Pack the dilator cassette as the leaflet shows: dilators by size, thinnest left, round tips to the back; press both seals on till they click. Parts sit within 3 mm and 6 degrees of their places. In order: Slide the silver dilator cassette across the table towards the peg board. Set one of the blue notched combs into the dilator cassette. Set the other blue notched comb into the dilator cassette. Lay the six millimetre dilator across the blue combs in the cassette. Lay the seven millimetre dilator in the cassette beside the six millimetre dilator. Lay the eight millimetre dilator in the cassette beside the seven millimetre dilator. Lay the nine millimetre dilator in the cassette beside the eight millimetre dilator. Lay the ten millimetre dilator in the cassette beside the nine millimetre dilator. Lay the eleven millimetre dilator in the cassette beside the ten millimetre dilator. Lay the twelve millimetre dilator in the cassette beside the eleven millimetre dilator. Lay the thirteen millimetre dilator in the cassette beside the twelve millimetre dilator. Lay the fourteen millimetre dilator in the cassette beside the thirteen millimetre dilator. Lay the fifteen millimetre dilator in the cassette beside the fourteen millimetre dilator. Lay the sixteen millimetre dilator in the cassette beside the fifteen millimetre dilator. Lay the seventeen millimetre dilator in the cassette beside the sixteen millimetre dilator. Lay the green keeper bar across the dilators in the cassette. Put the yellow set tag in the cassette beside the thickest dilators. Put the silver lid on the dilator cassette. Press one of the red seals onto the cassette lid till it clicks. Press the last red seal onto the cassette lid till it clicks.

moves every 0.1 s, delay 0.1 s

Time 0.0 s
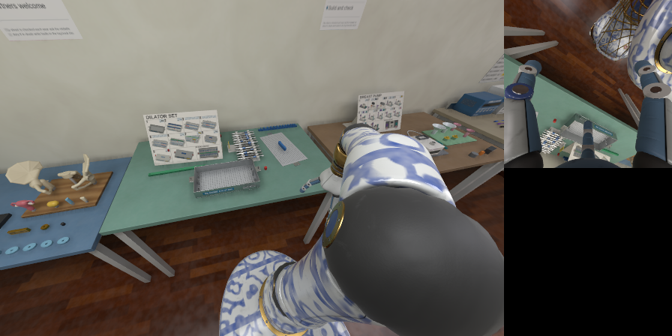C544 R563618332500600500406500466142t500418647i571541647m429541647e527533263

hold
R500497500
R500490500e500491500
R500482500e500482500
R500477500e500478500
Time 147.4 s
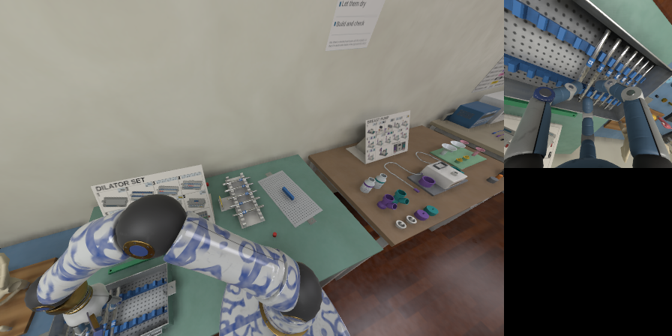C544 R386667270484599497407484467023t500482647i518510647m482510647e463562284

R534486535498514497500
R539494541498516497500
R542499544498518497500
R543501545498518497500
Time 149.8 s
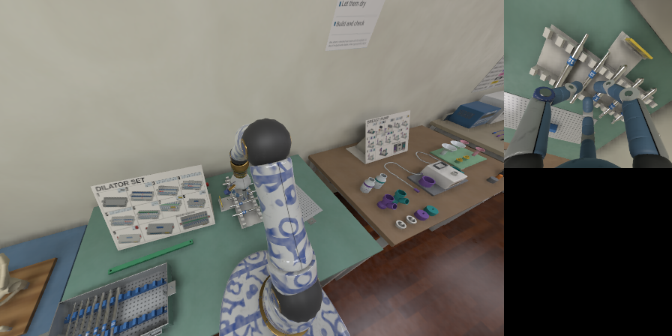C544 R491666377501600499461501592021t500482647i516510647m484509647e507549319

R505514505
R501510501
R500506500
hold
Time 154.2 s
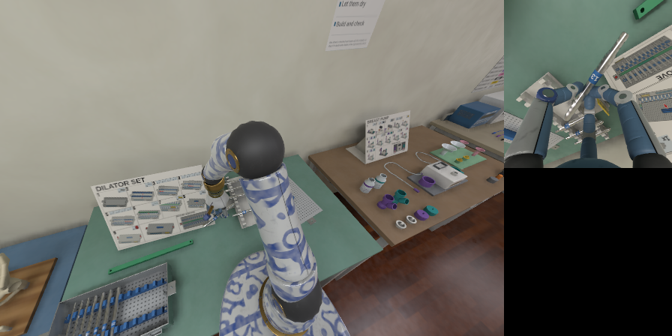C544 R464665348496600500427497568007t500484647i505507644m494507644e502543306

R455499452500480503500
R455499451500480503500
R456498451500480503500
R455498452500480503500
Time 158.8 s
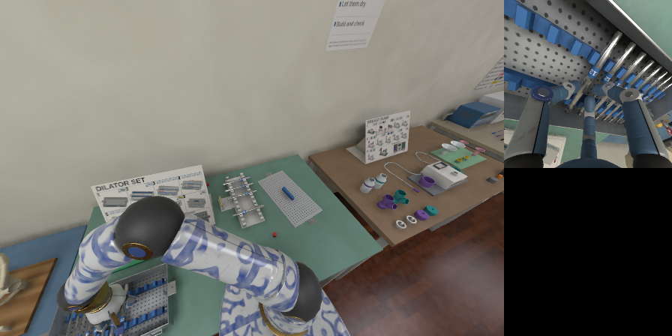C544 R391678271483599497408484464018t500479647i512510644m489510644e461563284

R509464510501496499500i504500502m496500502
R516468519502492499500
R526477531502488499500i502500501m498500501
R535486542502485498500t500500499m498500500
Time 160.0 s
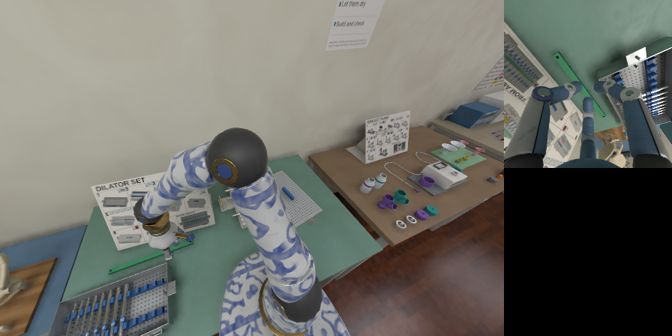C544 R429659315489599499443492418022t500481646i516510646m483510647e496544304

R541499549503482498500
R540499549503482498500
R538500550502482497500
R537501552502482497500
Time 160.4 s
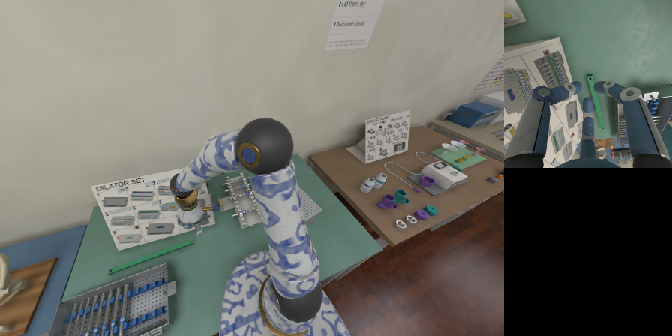C544 R446658335492600499466496406022t500481646i516510646m483510647e507543310

R535501553502482498500
R534502553502482498500
R532503554502483498500
R531504556502483498500
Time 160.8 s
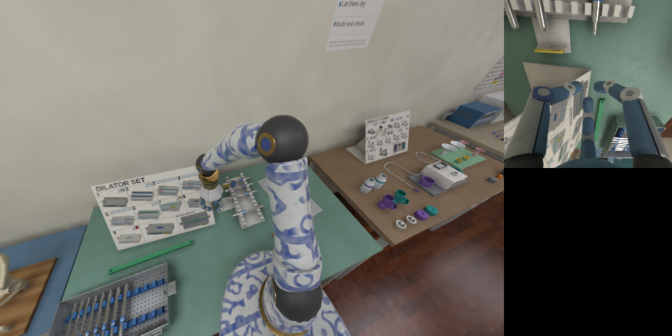C544 R462659358495600499492498400022t500481646i516510646m483510647e516547319

R529505556502483498500
R527506557502484498500
R525509557502485499500
R523512556502486499500
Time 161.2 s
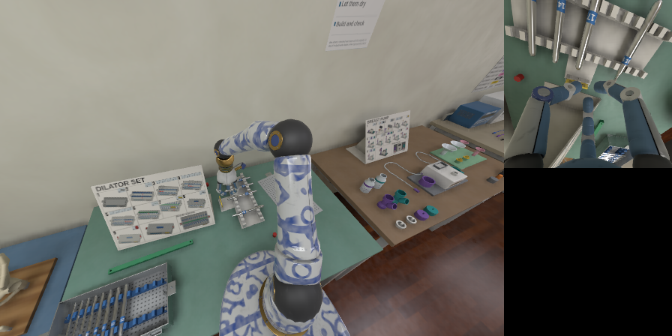C544 R475661382498600499517499401022t500481646i516510646m483510647e522556331

R517518544502489498500
R510522530502492499500
R504520516
R501516507501498500500
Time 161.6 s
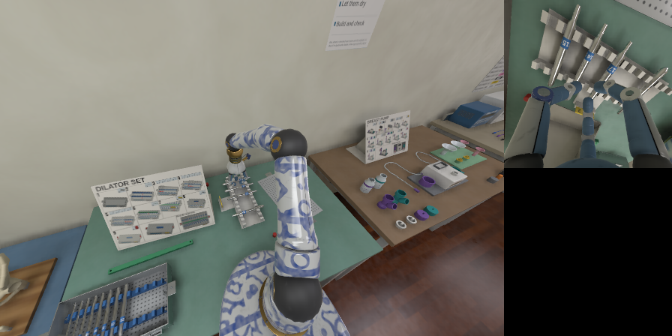C544 R483668400500600500533499406022t500481646i516510646m483510647e525569342

R499511502
R499506500
R500503500
hold
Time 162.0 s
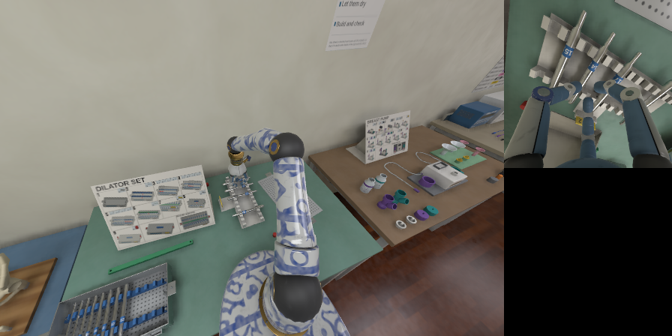C544 R483673402500600500535500406022t500481646i516510646m483510647e524572344

hold
hold
hold
R500510500500500499500
R501520500
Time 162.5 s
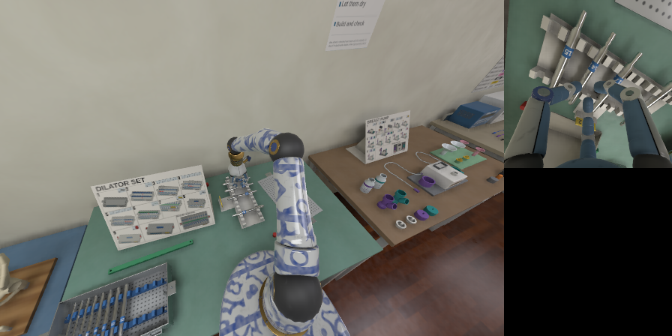C544 R483673402500600500535500406022t500481646i516510646m483510647e524572344

R501523500
R501519500
R500513500
R499508500
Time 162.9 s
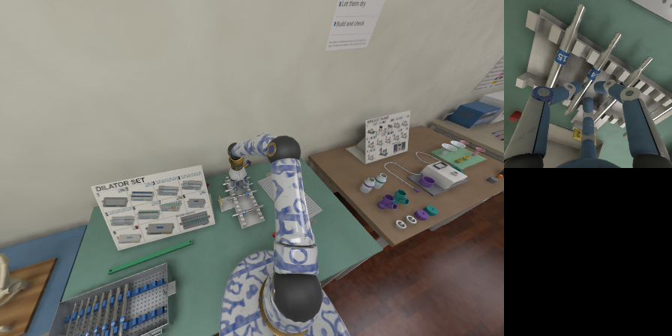C544 R484682403501600500535500406022t500481646i516510646m483510647e523577346

hold
hold
R500500500t500502500i498498500m502498500
Rt500499500i496497500m504497500
Rt500499500
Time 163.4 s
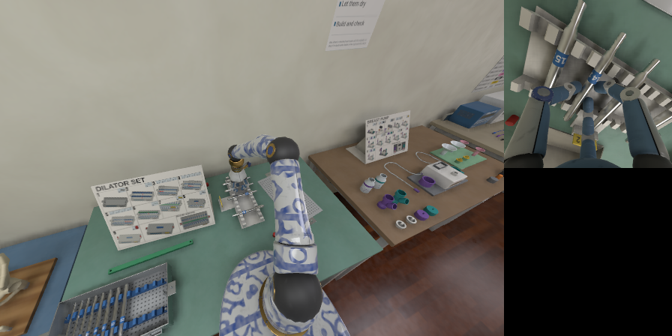C544 R484684403501600500535500406022t500481646i516510646m484510646e523578347

Rt500499500i500499500m504497500
Rt500503499i497498498m504498498
Rt500510497i490494494m510494494
Rt500515494i483490490m516490489
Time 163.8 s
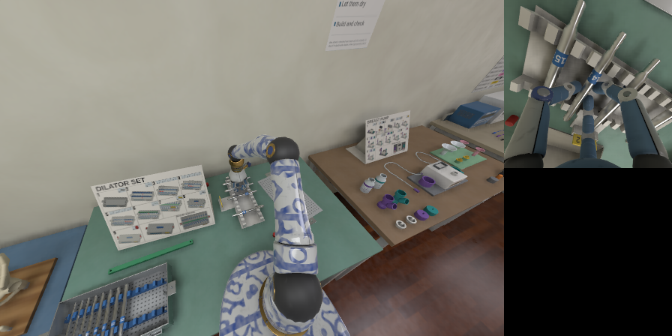C544 R484684403501600500535500406017t500481646i513508646m488508647e523578347

Rt500515493i483489489m516489489
Rt500515493m513489491
Ri488490492
hold
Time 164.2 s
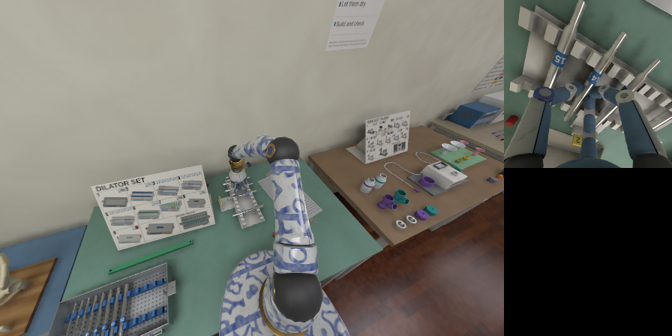C544 R484684403501600500535500406007t500483646i506507643m494507643e523578347

hold
R500486500
R500472499
R501461492500501500500
R502456483499502500500
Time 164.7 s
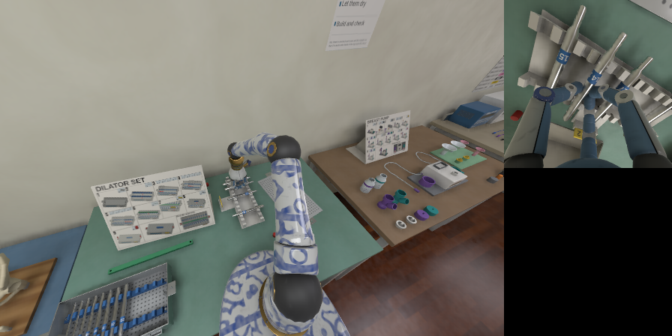C544 R484679402501600501535500406007t500482646i506506643m494506643e524575345

R502460468499505501500
R500469452499507501500
R497479442499509501500
R493485437498511502500
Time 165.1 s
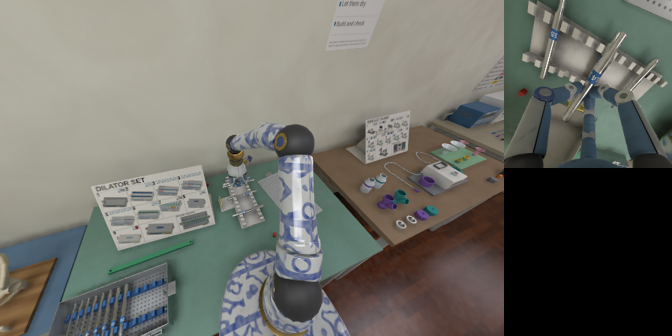C544 R484663390500600501529501404007t500482646i506506643m494506643e527559334

R487489436498513502500
R482492437498515502500
R476494438497516501500
R472495440497517501500
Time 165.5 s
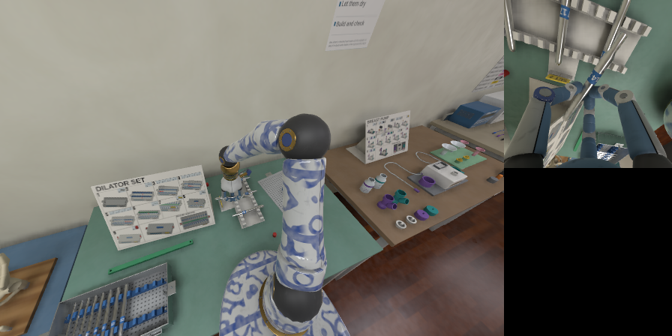C544 R478658363497600501511501401007t500482646i506506643m494506643e525545317

R467497443497518502500
R463500445497519502500
R459501448497520502500
R456502450497521502500
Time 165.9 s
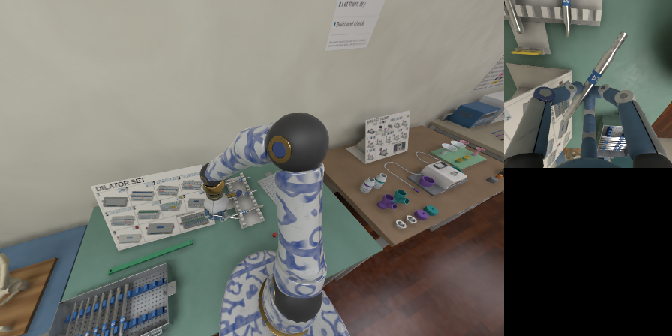C544 R465657339494600499485498401007t500482646i506506643m494506643e517540306

R454503451496521502500
R453504453496521501500
R452504454497521501500
R452504454497521502500
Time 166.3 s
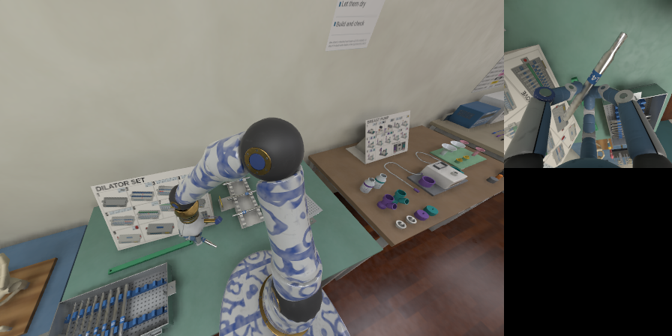C544 R446659319492600498456494411007t500482646i506506643m494506643e506540302

R452505454497521502500
R452505455496521502500
R452505455496521502500
R452505455497521501500
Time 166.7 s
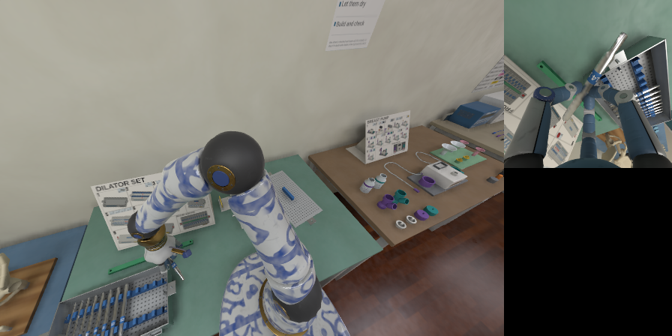C544 R425661300489599497430490429007t500482646i506506643m494506643e492544299

R452506455497520501500
R453509457496520502500
R463514466497516502500
R473519475498512502500
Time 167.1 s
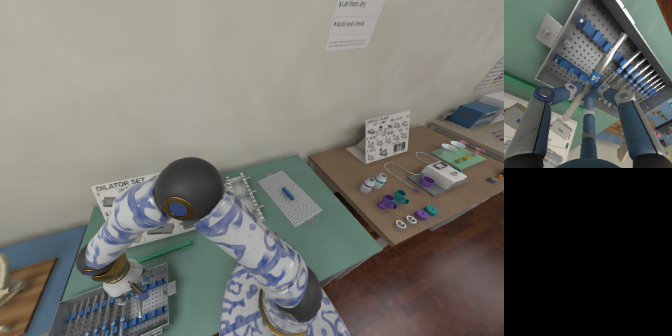C544 R404664281487599496413487453007t500482646i506506643m494506643e476551291

R484519486499507501500
R493516494499503501500
R498511499
R500506500
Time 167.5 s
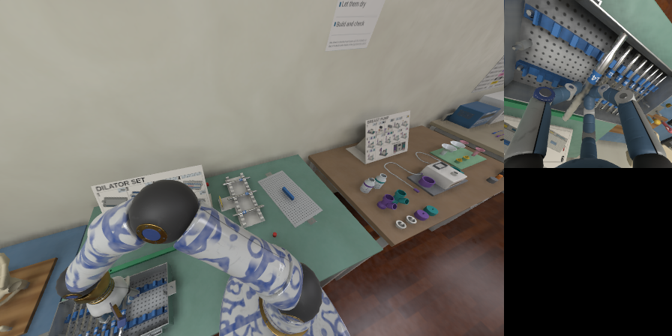C544 R396672274486599495408485464007t500482647i506506643m494506643e467558287

R500503500
hold
hold
hold
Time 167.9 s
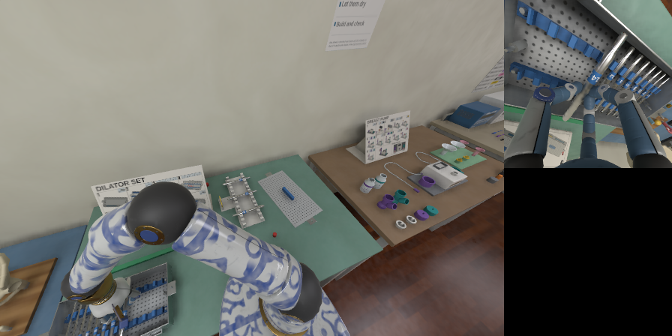C544 R396674274485599495408484464007t500482647i506506643m494506643e466559287

hold
R502507500501499500500
R503516499502498501500
R501520499
R501518500
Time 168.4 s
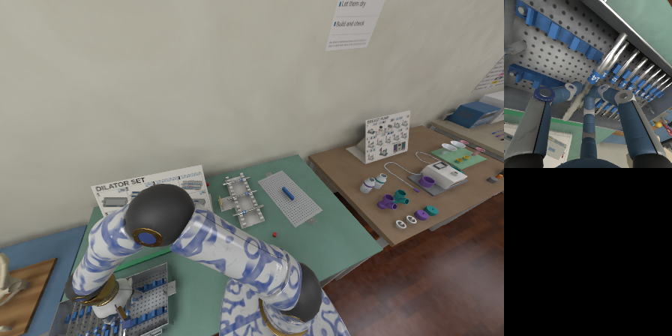C544 R397677274485599496408484463007t500482647i506506643m494506643e465560286

R501513500
R501508500
R500503500
R500501500t500512494i492493494m509493494
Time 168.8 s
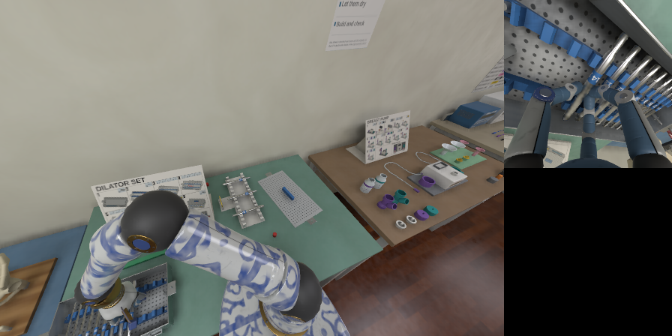C544 R397683273484599496409484462007t500482646i505506643m494506643e462563286

R501500501t500504498i497497498m503498498
Rt500499500i501500500m499500500
R502499501t500499500i501500500m499500500
Rt500498500i502500500m498500500
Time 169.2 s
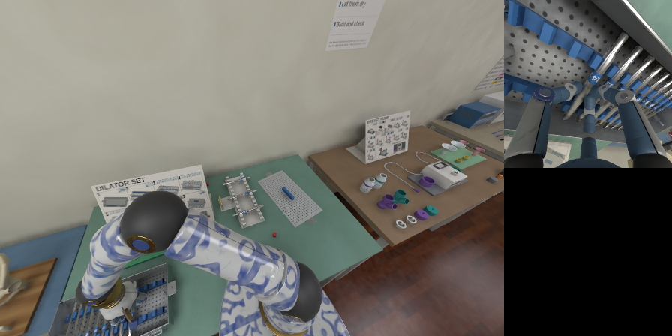C544 R397684274484599497409484462009t500481647i506507644m493507644e462563286

Rt500498500i502500500m498500500
Rt500498500
R501498500t500500499
R500487500t500502500
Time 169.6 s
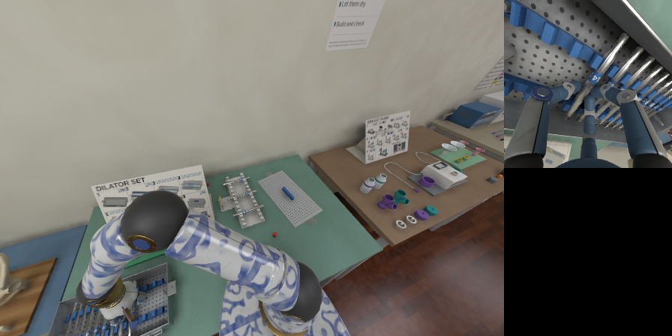C544 R397684274484599497409484462014t500479647i508509644m491509644e462563286

R500474500i501499499m499499499
R501465501i504501500m497501500
R503462503501499500500i506502502m495502502
R509464511501495499500i507502503m494502503
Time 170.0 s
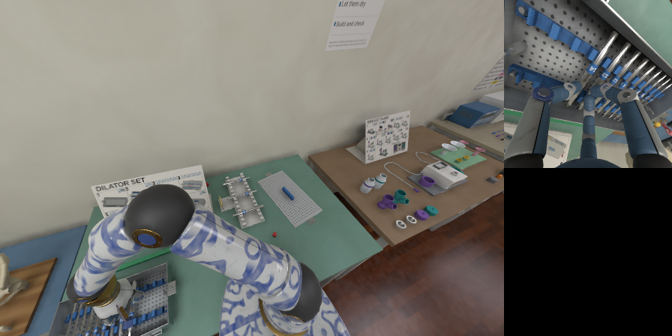C544 R397674274484599497409484463013t500481647i509508643m490508644e466558286

R517468522501491499500t500499500m495501502
R527477535502486499500i503500501
R536486545503482499500i502500501m498500501
R540493549503481498500
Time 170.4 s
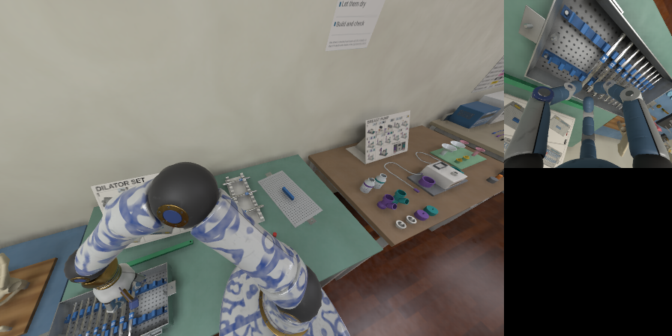C544 R404661283485599497414485451021t500480647i515510646m484510646e478550291

R540496551503480498500
R540498551503480498500
R541498551503480498500
R540498551503480498500
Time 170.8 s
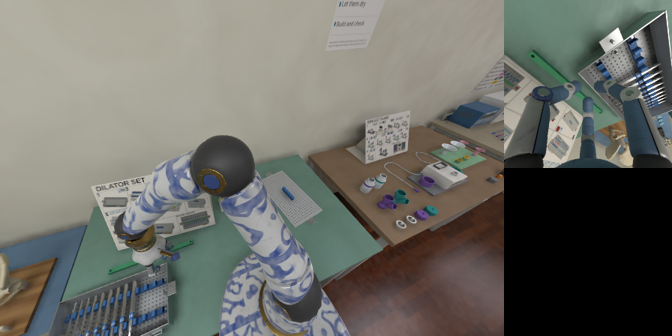C544 R422659304488599497432490428023t500480647i517510647m483510647e491545300

R540498551503480498500
R540498551503480498500
R540497551503480498500
R539498552503480498500
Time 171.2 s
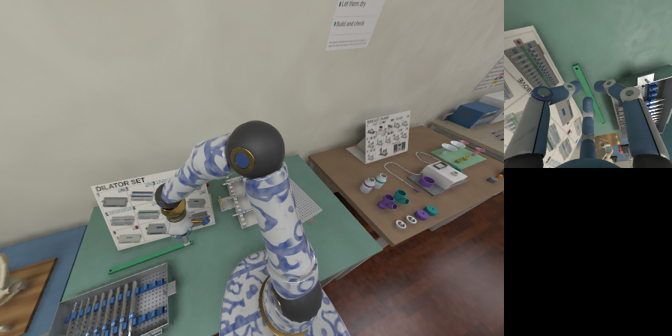C544 R439658325491600498455494411023t500480647i517510647m483510647e504543308

R538499552502480498500
R536499554502481499500
R535500555502482498500e518509519
R532501556502483498500
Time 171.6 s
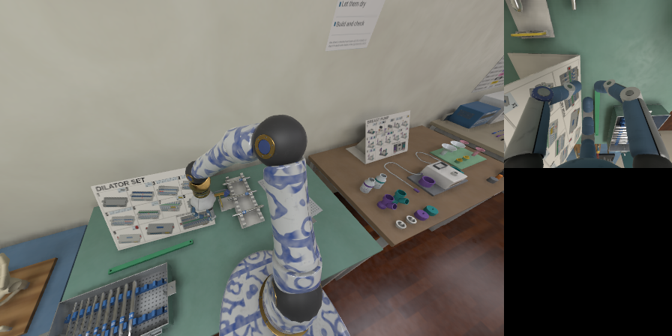C544 R456658348493600498483497401023t500480647i517510647m483510647e514545316

R529502558502483498500
R526504560502484498500
R524505560502485498500
R520506561502487498500
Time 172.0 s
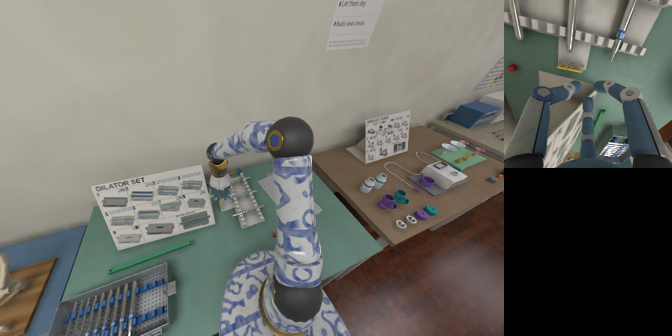C544 R469658372497600498508498400023t500480647i517510647m483510647e521552327

R517507562502488498500
R514510563502489498500
R511514560502490498500
R507520549502492499500
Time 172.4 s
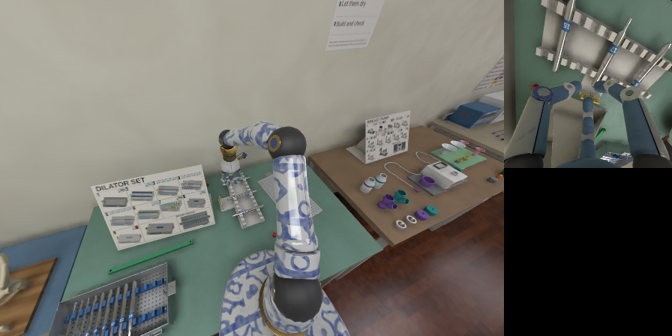C544 R477661398500600498526499404023t500480647i517510647m483510647e523567340

R503524534502495499500
R500521519
R498516508502499500500
R498511502
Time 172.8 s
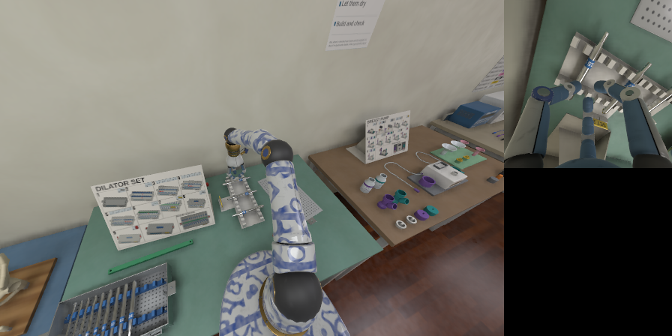C544 R480670414501600499534498406023t500480647i517510647m483510647e519582349

R499507501
hold
hold
hold
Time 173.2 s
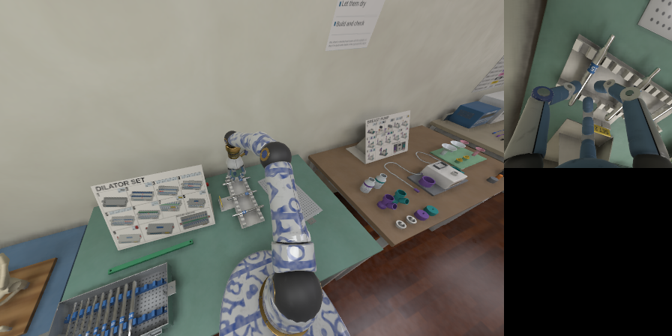C544 R479673415501600500535500406023t500480647i517510647m483510647e519584350

hold
hold
R500510499
R500519499
R500522499
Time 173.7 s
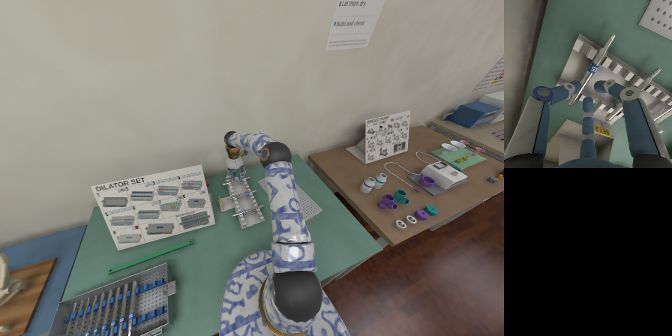C544 R479675415501600500534500406023t500480647i517510647m483510647e519584350

R499518500
R500513500
R500508500
hold
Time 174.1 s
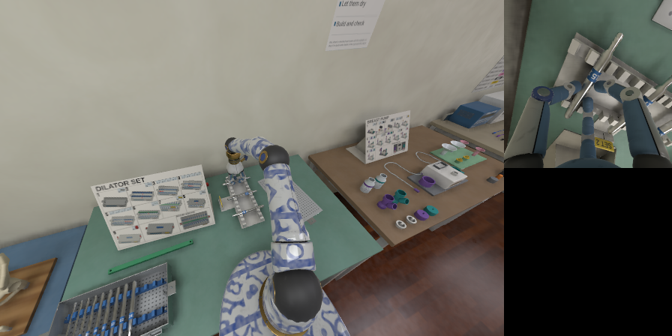C544 R479683415501600500535500406023t500480647i517510647m483510647e518588351

Rm499500500
R500500500
Rt500505500i495497500m505497500
hold
Rt500503500
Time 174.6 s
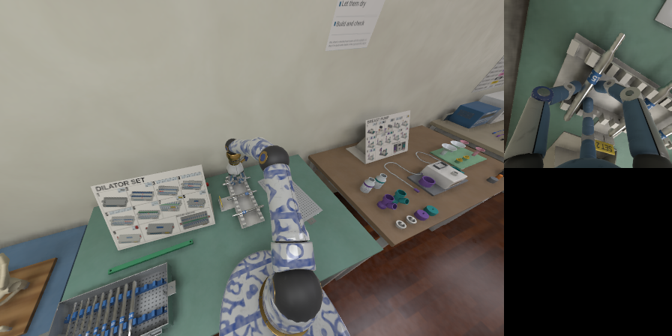C544 R479684415501600500535500406023t500480647i516510647m483510647e518589351

Rt500504498i496497497m504497497
Rt500510495i489492493m511492493
Rt500517491i483488488m517488488
Rt500518490i484488489m516488489
